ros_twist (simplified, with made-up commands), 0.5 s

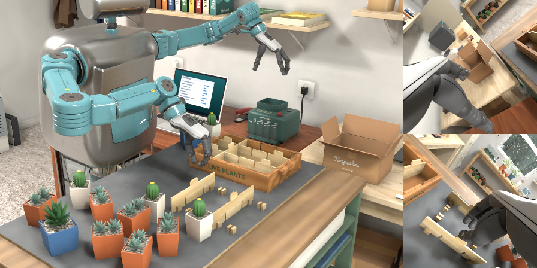R 502 -152 123, 9 -1 -100, 99 -11 9, 15, tips 15 32 124, 21 62 126, 4 62 125. L 468 400 265, 0 0 -100, -100 0 0, 96, tips 15 12 123, 21 -106 124, 4 -106 125. Base. Camera 1147 -1203 695, -48 79 -37, 85 52 1

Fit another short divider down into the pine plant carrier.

right_twist: {linear: {x: 0.003, y: -0.038, z: -0.004}, angular: {x: 0.00, y: 0.01, z: 0.00}}
right_gripper: {position: 0.015}
right_thumb: {thumb_x: 0.000, thumb_y: 0.000, thumb_z: 0.000}
right_index: {index_x: 0.000, index_y: 0.000, index_z: 0.000}
right_middle: {middle_x: 0.000, middle_y: 0.000, middle_z: 0.000}
left_twist: {linear: {x: 0.000, y: 0.000, z: 0.000}, angular: {x: 0.00, y: 0.00, z: 0.00}}
left_gripper: {position: 0.096}
left_thumb: {thumb_x: 0.000, thumb_y: 0.000, thumb_z: 0.000}
left_index: {index_x: 0.000, index_y: 0.000, index_z: 0.000}
left_middle: {middle_x: 0.000, middle_y: 0.000, middle_z: 0.000}
cmd_vel: {linear: {x: 0.000, y: 0.000}, angular: {z: 0.000}}
